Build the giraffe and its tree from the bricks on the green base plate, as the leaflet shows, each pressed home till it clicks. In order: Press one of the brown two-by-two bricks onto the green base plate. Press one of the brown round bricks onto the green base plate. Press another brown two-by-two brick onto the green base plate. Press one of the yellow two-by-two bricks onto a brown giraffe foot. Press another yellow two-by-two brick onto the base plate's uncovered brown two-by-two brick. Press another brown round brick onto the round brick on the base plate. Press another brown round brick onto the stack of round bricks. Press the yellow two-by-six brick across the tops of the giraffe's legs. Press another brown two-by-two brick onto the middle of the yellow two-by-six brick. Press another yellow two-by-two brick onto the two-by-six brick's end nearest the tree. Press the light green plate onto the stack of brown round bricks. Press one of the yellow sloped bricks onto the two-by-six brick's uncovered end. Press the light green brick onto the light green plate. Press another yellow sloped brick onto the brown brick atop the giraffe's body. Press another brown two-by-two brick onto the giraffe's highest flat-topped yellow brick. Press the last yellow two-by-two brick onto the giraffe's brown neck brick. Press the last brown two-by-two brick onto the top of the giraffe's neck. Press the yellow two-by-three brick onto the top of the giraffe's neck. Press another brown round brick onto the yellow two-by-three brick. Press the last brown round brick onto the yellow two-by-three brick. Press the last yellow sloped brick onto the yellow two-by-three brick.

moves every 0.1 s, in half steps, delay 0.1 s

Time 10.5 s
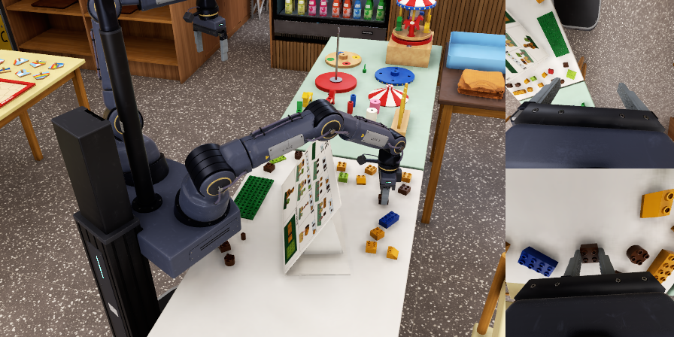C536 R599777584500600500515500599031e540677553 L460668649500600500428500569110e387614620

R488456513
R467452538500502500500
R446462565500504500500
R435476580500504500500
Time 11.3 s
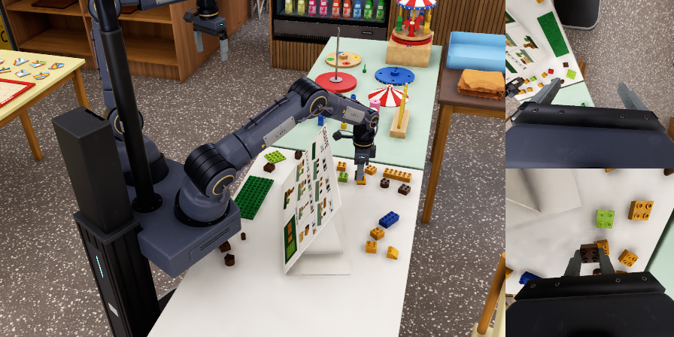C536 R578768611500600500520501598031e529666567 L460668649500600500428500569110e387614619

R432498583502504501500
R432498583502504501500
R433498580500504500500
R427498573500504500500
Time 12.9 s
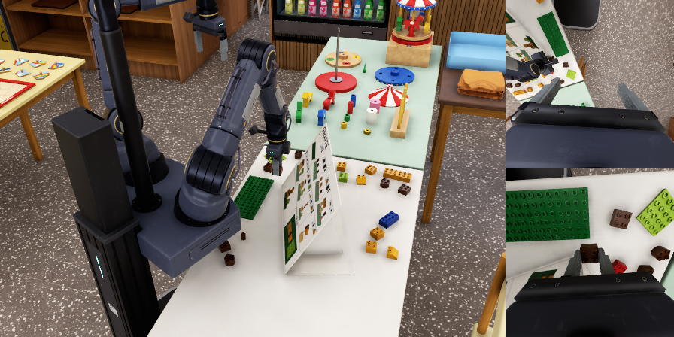C536 R507767614500600500531500595031e494639578 L460668649500600500428500569110e387614620

R422498423499504502500
R424500428
R429504433500504500500
R445516447
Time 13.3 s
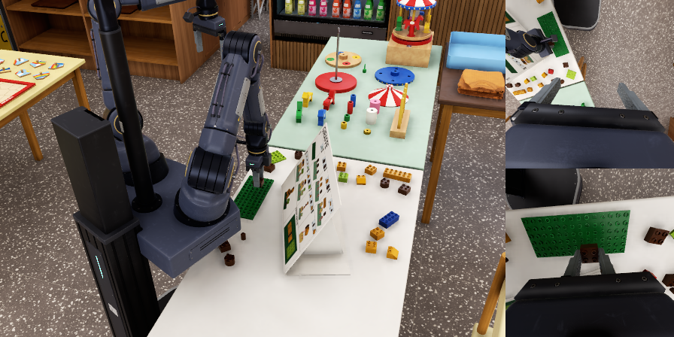C536 R490767598500600501534500594031e485633577 L460668649500600500428500569110e387614620

R463528463
R483530482
R494524494498502499500
R499512497
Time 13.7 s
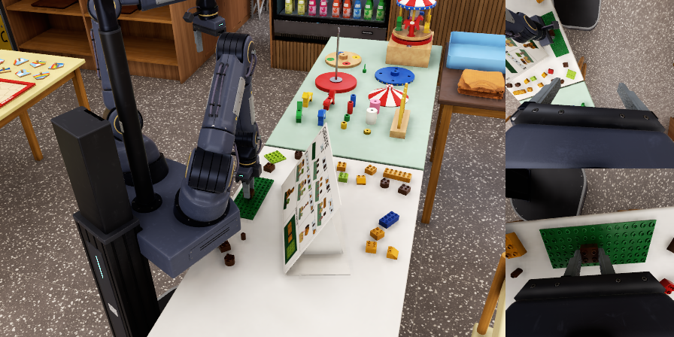C536 R485773593500600500535500594031e482637582 L460668649500600500428500569110e387614620

R501504498500500500500
hold
hold
hold
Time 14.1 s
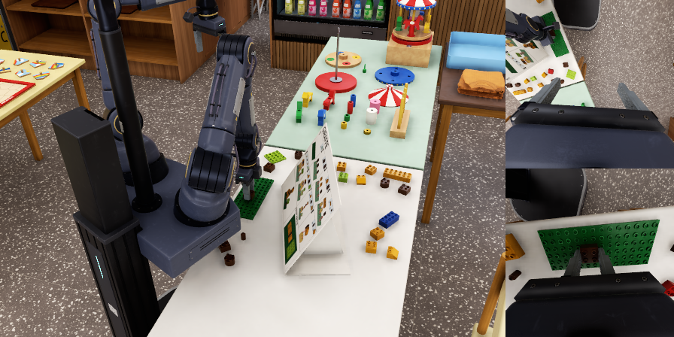C536 R485774593500600500535500594031e482638582 L460668649500600500428500569110e387614620

hold
hold
R501498498
R503498499
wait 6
R499502497
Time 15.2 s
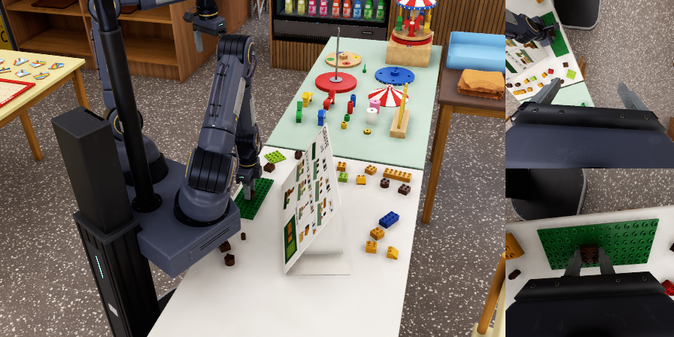C536 R486774593500600500535500594031e483638582 L460668649500600500428500569110e387614620

R498504499
R498506499
R499508497
R501510498
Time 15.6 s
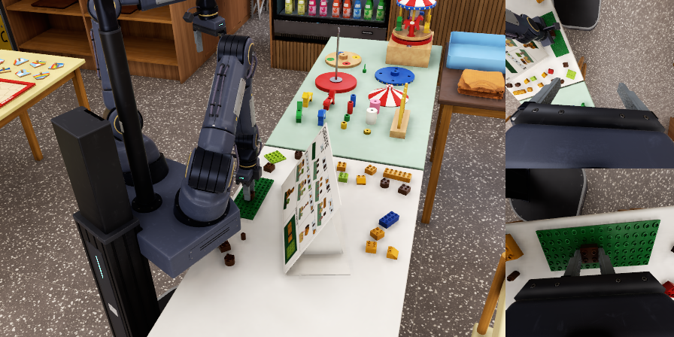C536 R486775593500600500535500594031e483639583 L460668649500600500428500569110e387614620

R501514498
hold
hold
R501504498500500500510
R501500498500500500511
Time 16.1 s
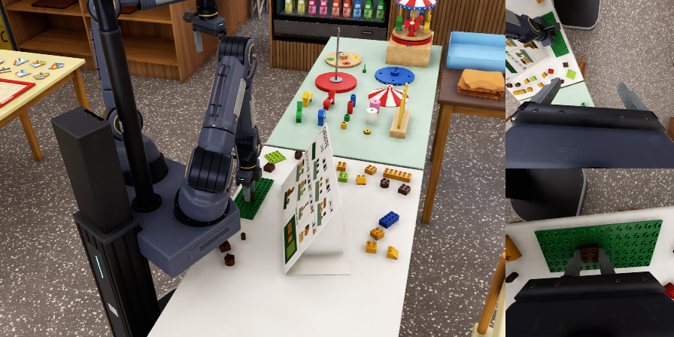C536 R486776593500600500535500594031e483640583 L460668649500600500428500569110e387614620

R501498498
hold
hold
R499496497
R498478499
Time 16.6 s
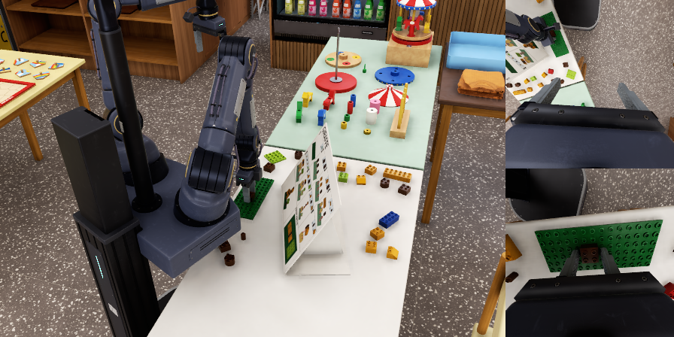C536 R486776593500600500535500594042e483639583 L460668649500600500428500569110e387614620

R505460506500500500510
R526462531500496500500
R546472561502492501500e533494481
R558486575500490500500e543514497
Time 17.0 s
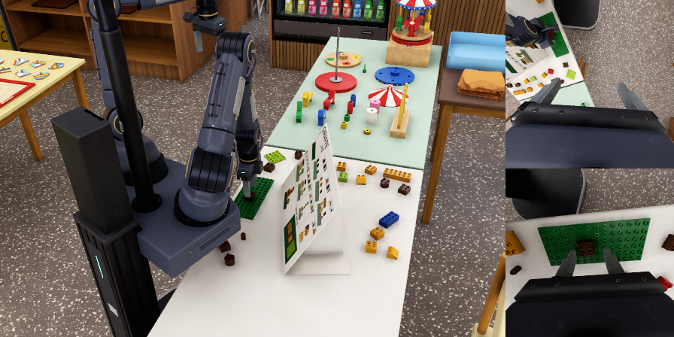C536 R489769598500600500533500594052e486635578 L459668649500600500428500569110e387614620

R563496581500490500500
R561502580500490500500
R561502578501490498500
R563500581503490499500
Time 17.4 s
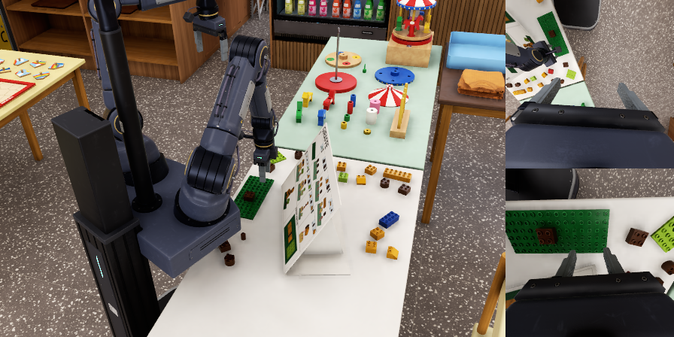C536 R503768616500600499526501597052e494642581 L460668649500600500428500569110e387614620

R559500577502492501500
R561500580500492500500
R562500582500490500500
R561500580503490499500
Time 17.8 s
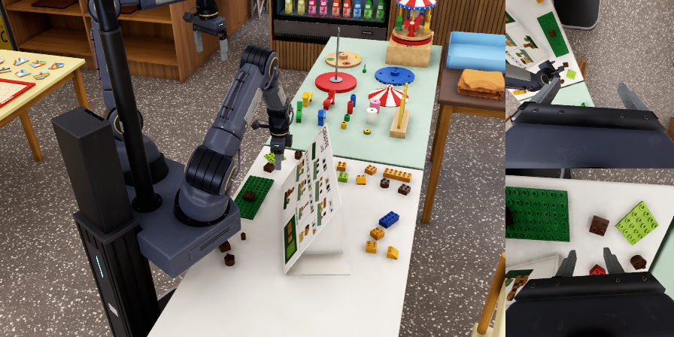C536 R517768634499600499519501598052e500653586 L460668649500600500428500569110e387614619

R559500577503490499500
R552500569502492501500
R543498556502494501500
R531498541503496499500
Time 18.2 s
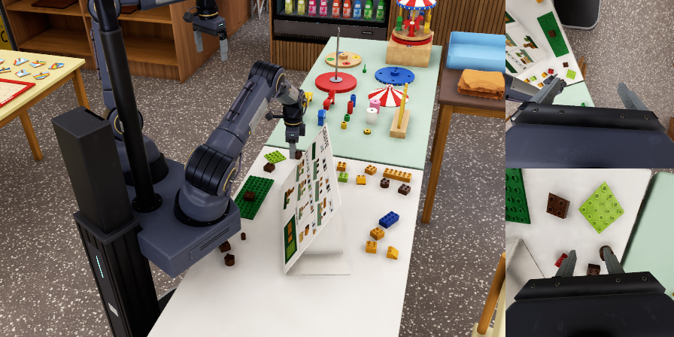C536 R529769650499600499513501599052e504668591 L460668649500600500428500569110e387614619

R521498526
R509498511501498498500
R501498503
hold
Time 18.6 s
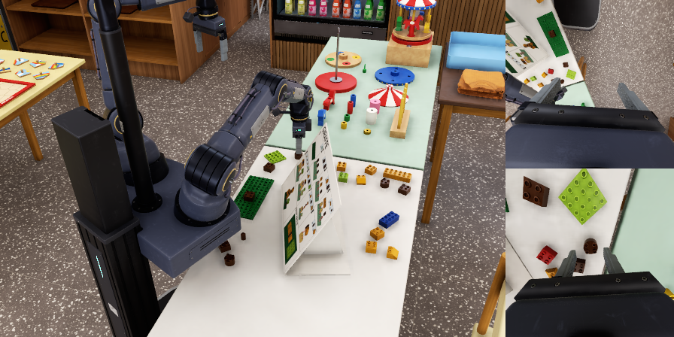C536 R533769655500600500510500599052e505672592 L460668649500600500428500569110e387614619

hold
hold
R500526500
R497550501500500500471
R498544499
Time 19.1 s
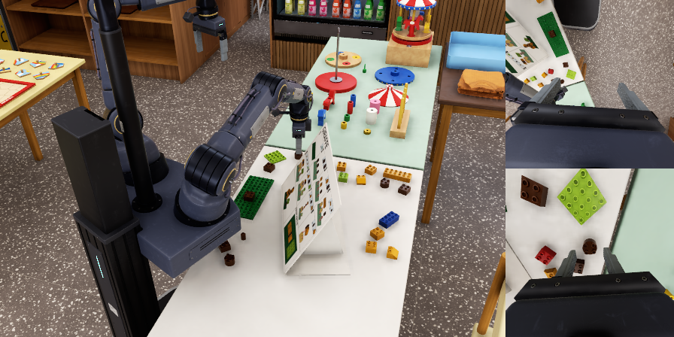C536 R533773656500600500510500599052e505677593 L460668649500600500428500569110e387614619

R501522498
R501506498
hold
hold
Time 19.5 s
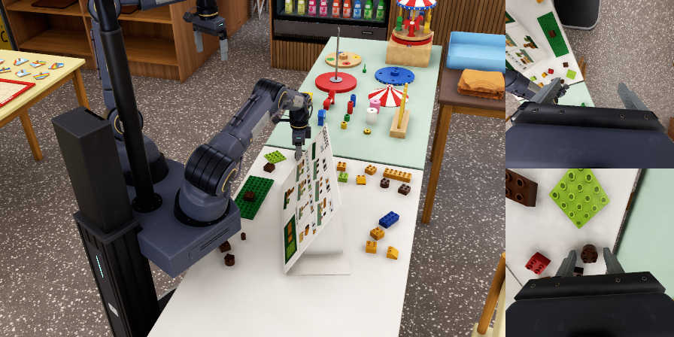C536 R533777656500600500510500599052e505679594 L460668649500600500428500569110e387614619

hold
R499498497500500500463
hold
R499496497
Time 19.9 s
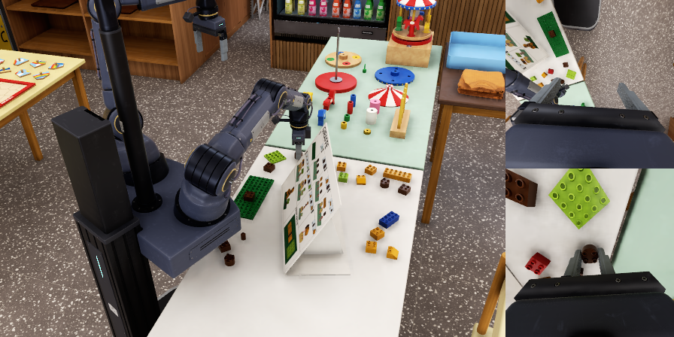C536 R533777656500600500510500599030e505679594 L460668649500600500428500569110e387614619

R495478494
R489460488502502501500
R469452465502508501500
R448460439500510500500
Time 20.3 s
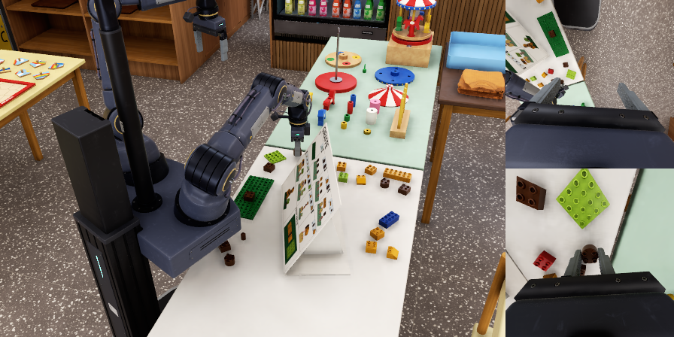C536 R529771652500600501513499599030e504668591 L460668649500600500428500569110e387614619

R437474428498512499500
R430490423498512499500e479428474
R430498423499512502500e478440476
R428498421499512502500e471444478
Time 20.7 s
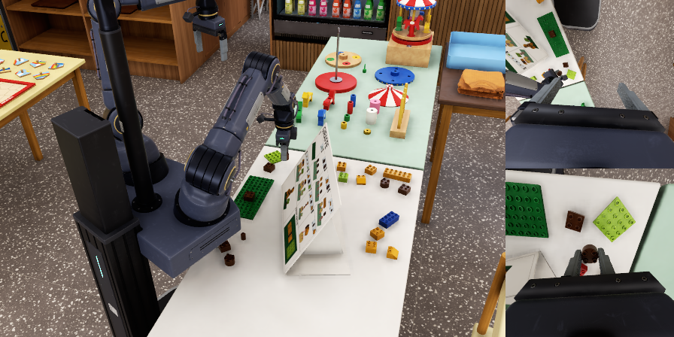C536 R515767637500600501522499598030e498651586 L460668649500600500428500569110e387614620

R429496419498512499500
R428498421498512499500
R433500426499512502500
R438504430499510502500
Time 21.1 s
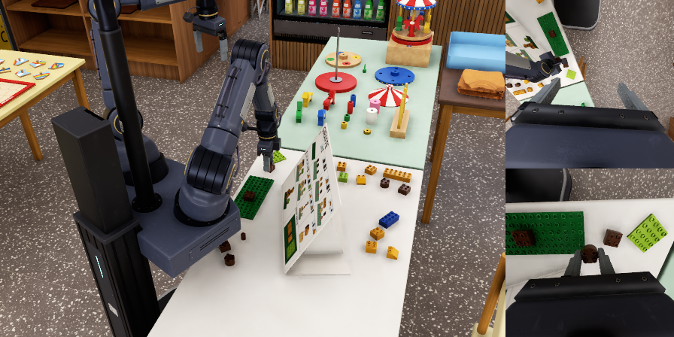C536 R499767620500600500531500595030e490640582 L460668649500600500428500569110e387614620

R456516448500508500500
R470526468500506500500
R485528483
R495524494
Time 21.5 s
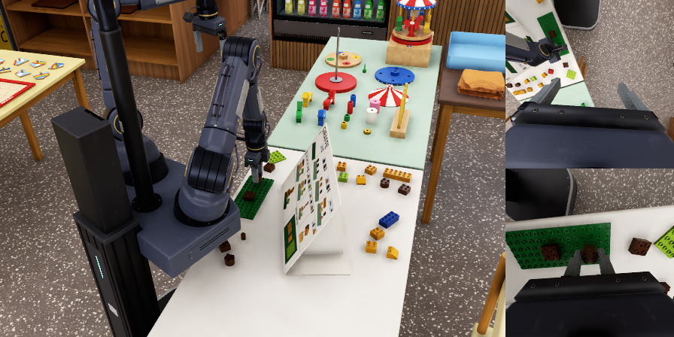C536 R492772612500600500535500594030e486641584 L460668649500600500428500569110e387614620

hold
R501502498
hold
hold
hold
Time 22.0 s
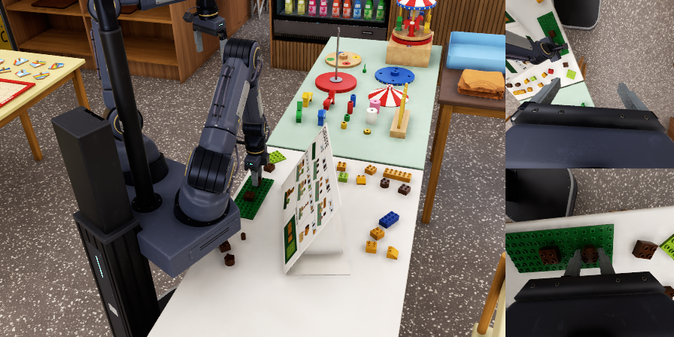C536 R492774612500600500535500594030e486642585 L460668649500600500428500569110e387614620

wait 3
R501502498
R500504500
R500506500
R501506498
R501510498
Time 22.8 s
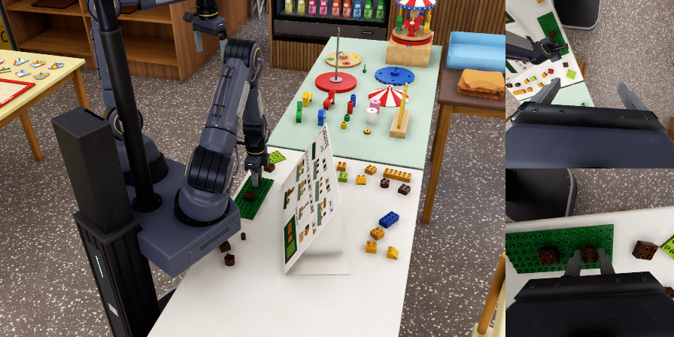C536 R493775612500600500535500594030e487643585 L460668649500600500428500569110e387614620

R499514496
R499514496
hold
hold
R499504496500500500510
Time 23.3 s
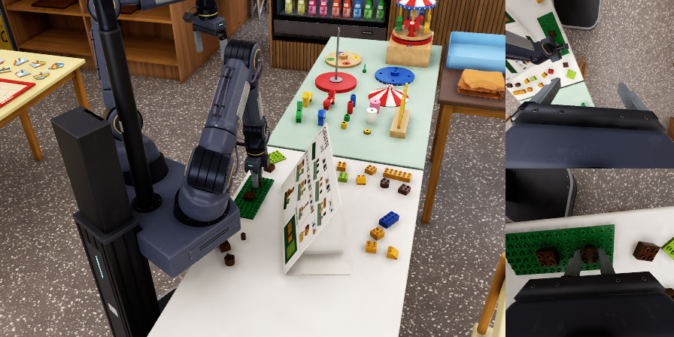C536 R493776612500600501535500594030e487644586 L460668649500600500428500569110e387614620

R499500496500500500511
hold
R499498497
hold
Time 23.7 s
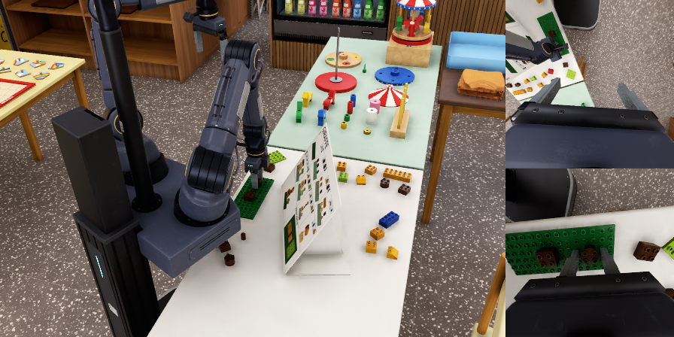C536 R493776612500600500535500594041e487643586 L460668649500600500428500569110e387614620

R501494498
R501476498
R508458502498498499510
R538458518499490496500
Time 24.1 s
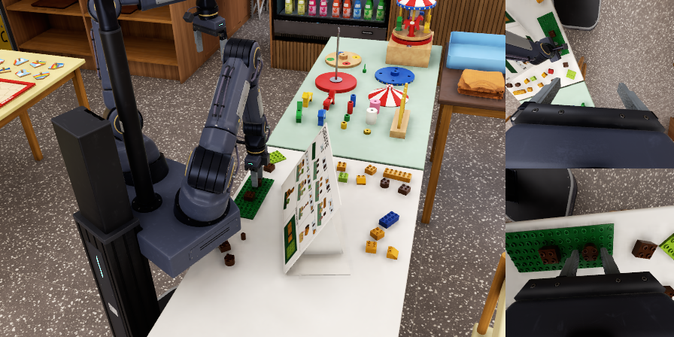C536 R493771613500600500534500594041e486640583 L460668649500600500428500569110e387614620

R573472535498480493500
R591484543498476493500
R595492545499476491500
R595496545499476491500e545534504
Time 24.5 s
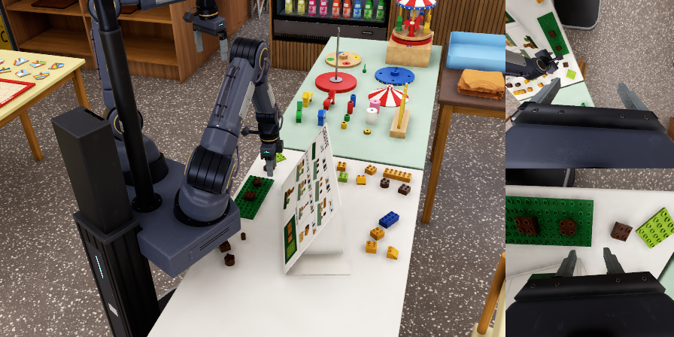C536 R512767622505600499519500598051e493642582 L460668649500600500428500569110e387614620

R592496546499476491500e547538504
R594496547500474492500
R591496545500476492500
R594496542501476490500
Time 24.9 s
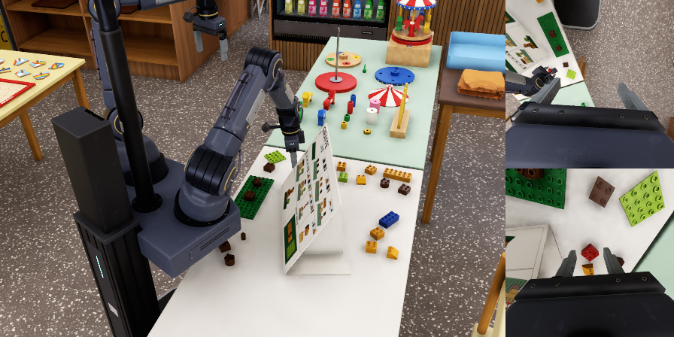C536 R532766632511599500500500600051e503651583 L460668649500600500428500569110e387614620

R596494541501476490500
R597496531503476490500
R601496517503476490500
R602494503502476492500
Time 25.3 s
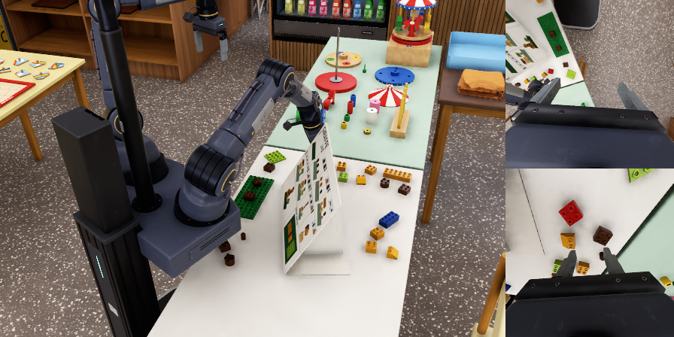C536 R554766639518598503481500598051e512661582 L460668649500600500428500569110e387614619

R602494488502474492500
R598496470503474490500
R592496455505476491500
R589494444505476491500
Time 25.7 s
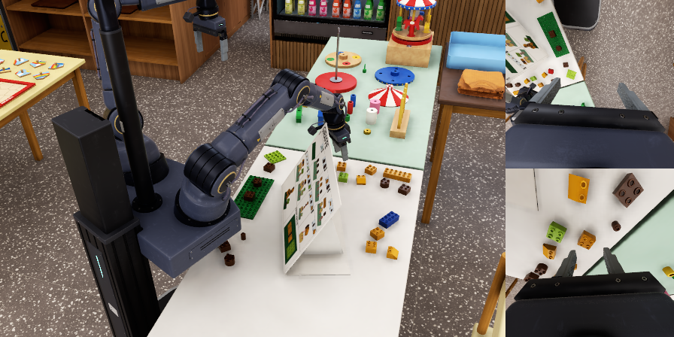C536 R576765633523597509463500593051e523666575 L460668649500600500428500569110e387614619

R585494437505476491500
R580494433504476493500
R580496431504476493500
R580496431505476491500
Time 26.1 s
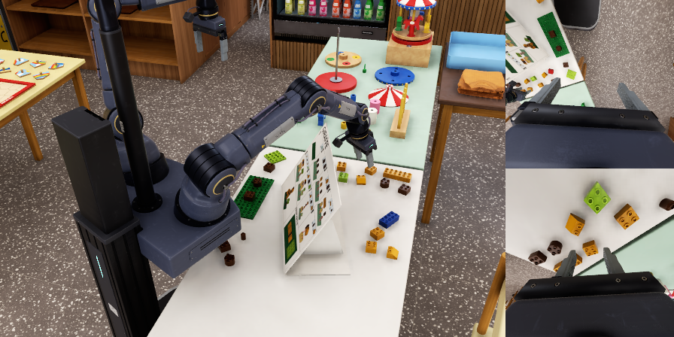C536 R594764619526595517446500584051e533666562 L460668649500600500428500569110e387614619

R578496432505474491500
R575494434506476494500
R578496432506476494500
R564504443506478495500
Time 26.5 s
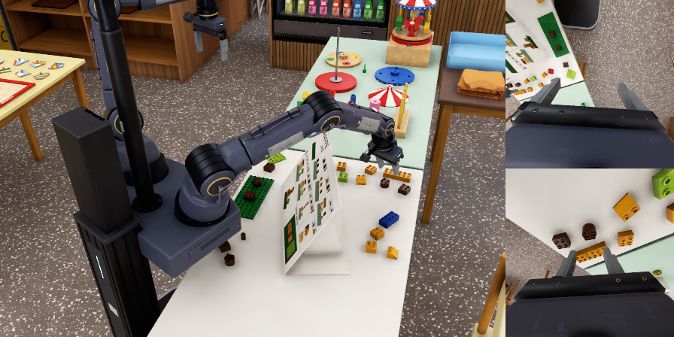C536 R612764604527593525432500573051e541672547 L460668649500600500428500569110e387614619

R552510454504482495500
R532516472503488497500
R515518486503492497500
R504512495
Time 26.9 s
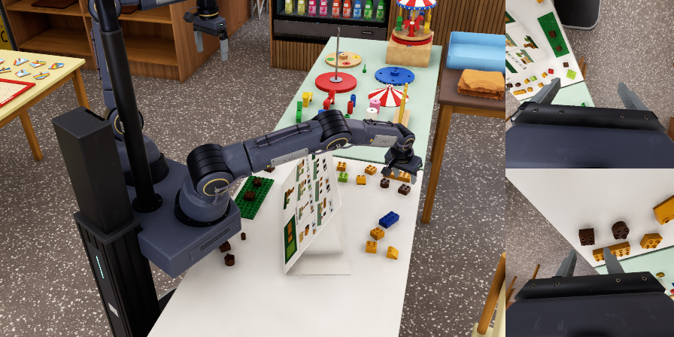C536 R620767597526591531424500565051e545680541 L460668649500600500428500569110e387614619

hold
hold
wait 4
R496498501
R495496503
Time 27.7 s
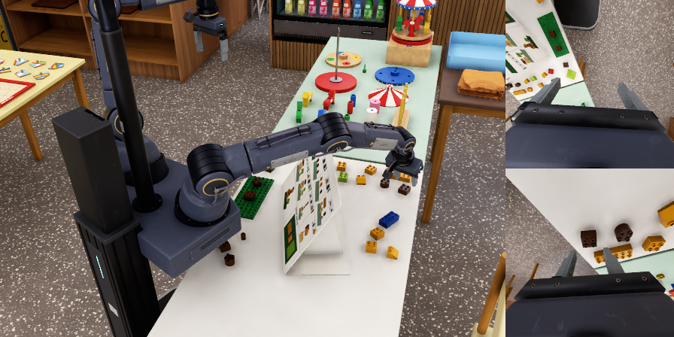C536 R621768597526591531424500565051e545681541 L460668649500600500428500569110e387614619

R496496501
hold
hold
hold
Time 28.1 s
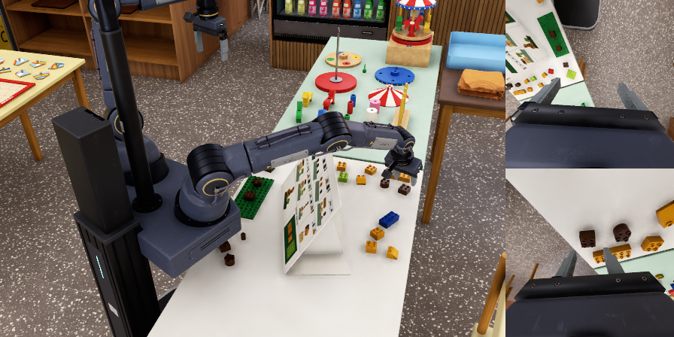C536 R620768598526591531424500565051e545680541 L460668649500600500428500569110e387614619

R499524497
R499548497500500500471
R498544499
R498520499
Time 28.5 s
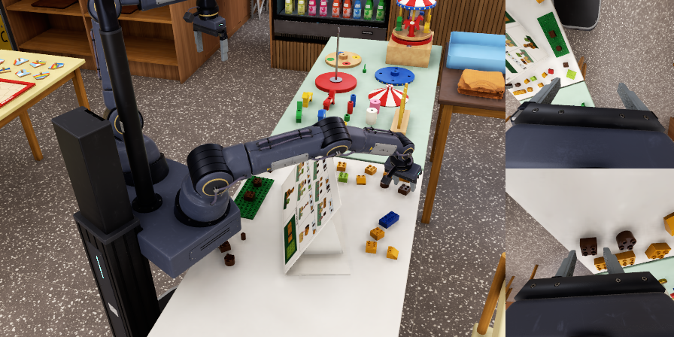C536 R620775597526591531424500565042e545686542 L460668649500600500428500569110e387614619

R496504499
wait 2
R498500499500500500490
hold
R498496499
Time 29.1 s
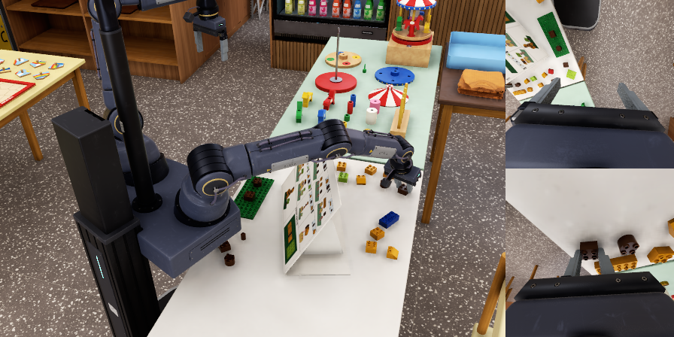C536 R620776597526591531424500565031e545687542 L460668649500600500428500569110e387614620

R496476499500496500500
R496450501500492500500
R494418500500484500500
R490398499500476500500
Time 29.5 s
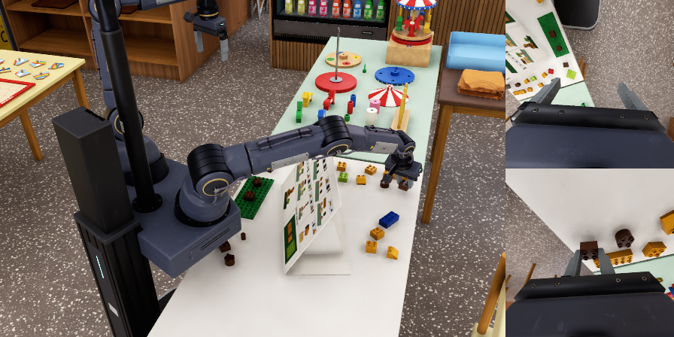C536 R620766597524591533420500560031e545680540 L460668649500600500428500569110e387614619

R484392497500474500500
R478390497500472500500
R471396497500474500500
R464396495500474500500e486446470
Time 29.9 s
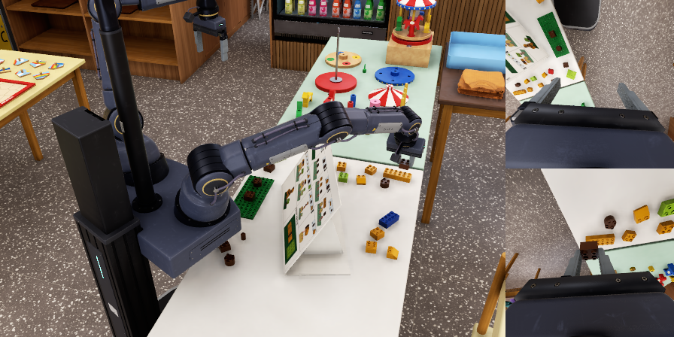C536 R616742597518591537410500543031e542666534 L460668649500600500428500569110e387614620

R456402494499474502500
R446402491500472500500
R435408492500472500500
R427420492499474502500
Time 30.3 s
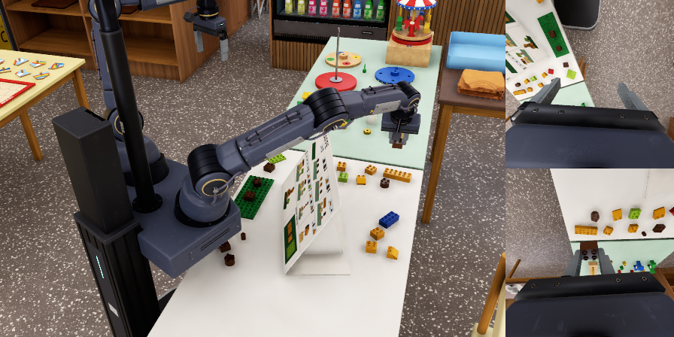C536 R604722595510591539403500523031e537652526 L460668649500600500428500569110e387614620

R417430491499474502500
R407442488500474500500
R402452486500472500500
R397460487499472502500
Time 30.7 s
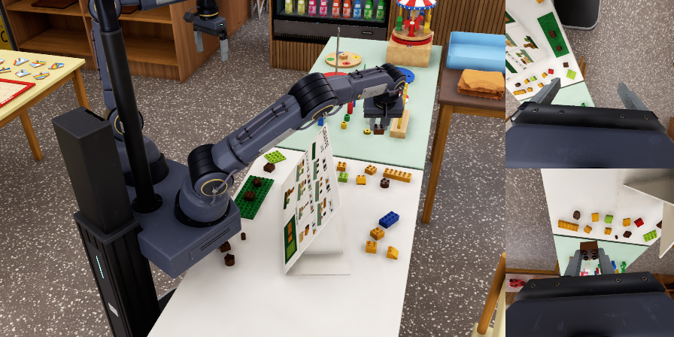C536 R585709593502591540400501503031e527638517 L460668649500600500428500569110e387614620

R395474486499474502500
R391482487502474501500
R391490487502472501500
R390496484499472502500
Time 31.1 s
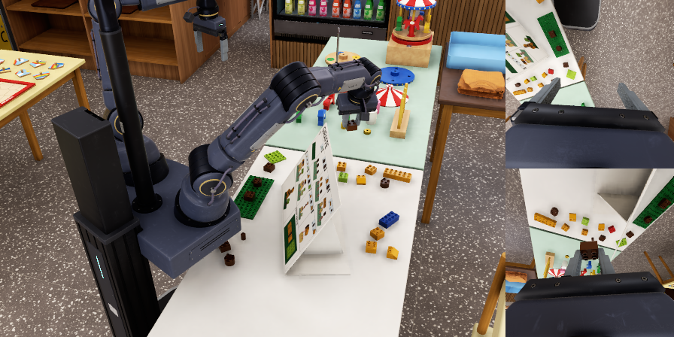C536 R562704590493591540402501482031e516629510 L460668649500600500428500569110e387614620

R392502485499474502500
R391506487499474502500
R389512486500472500500
R392516485500474500500
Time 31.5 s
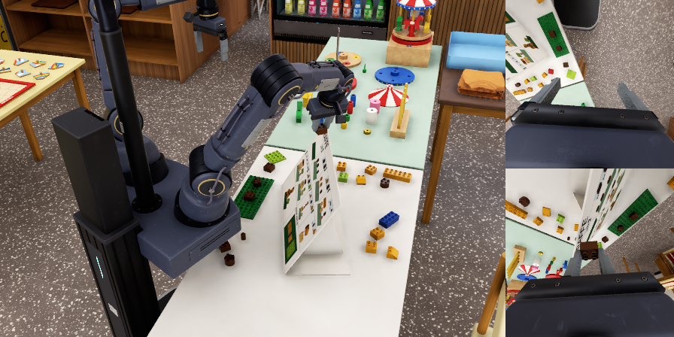C536 R538706587485591538407500463031e505622505 L460668649500600500428500569110e387614620

R393520485500474500500
R393524485499472502500
R398532485499472502500
R400540485500472500500
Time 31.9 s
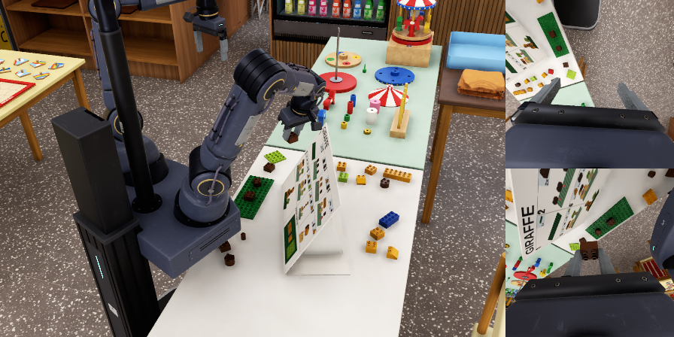C536 R515712584478592533417500445031e498619504 L460668649500600500428500569110e387614620

R406548487500474500500
R407558488500474500500e530510505
R418566489500474500500e552522514
R428574488502474501500e564530531
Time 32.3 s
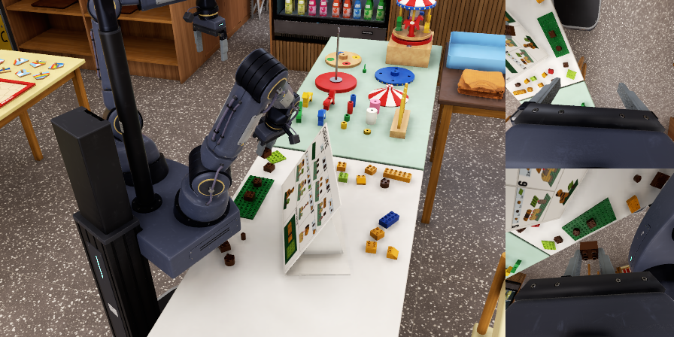C536 R495725582472592528429500429031e503621506 L460668649500600500428500569110e387614620

R434584490502472501500
R444588491500474500500
R456594492498474499500
R466600494500474500500
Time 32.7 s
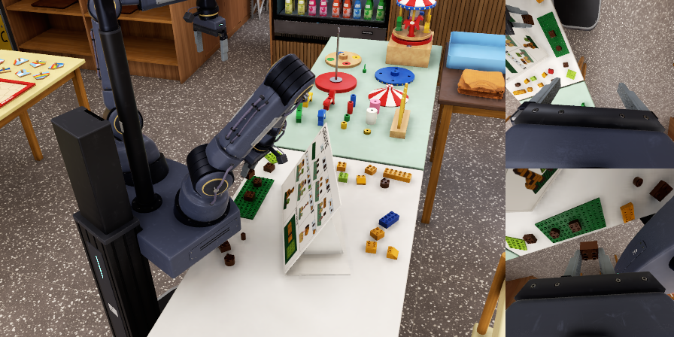C536 R483745580466591522446500416031e520631520 L460668649500600500428500569110e387614620

R477598495500476500500
R483594495501476498500
R490580497501480498500
R496562499501486498500
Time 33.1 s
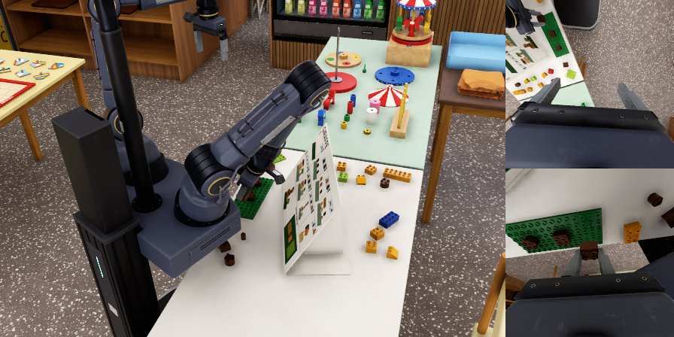C536 R479765579462591516462500408031e530645541 L460668649500600500428500569110e387614620

R499544497
R499526497
R500512500
R500504500
